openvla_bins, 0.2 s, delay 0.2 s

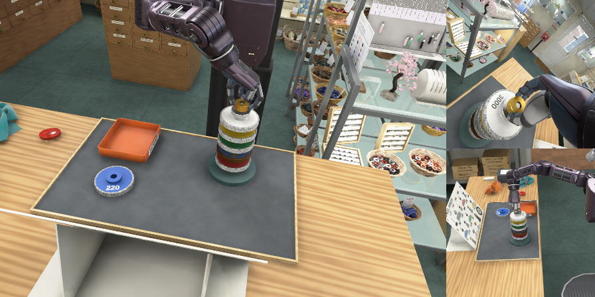R 46 -112 773, -10 75 66, 99 15 -3, 31, tips 14 18 105, 20 61 106, 5 61 106, -8 34 49, -18 33 44. Base. Camera 661, 10 -75 -66

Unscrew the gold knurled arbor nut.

128 127 128 119 189 182 133 127 127 128 128 128 128 128 128 128 128 128 130 128 128 131 128 128 128
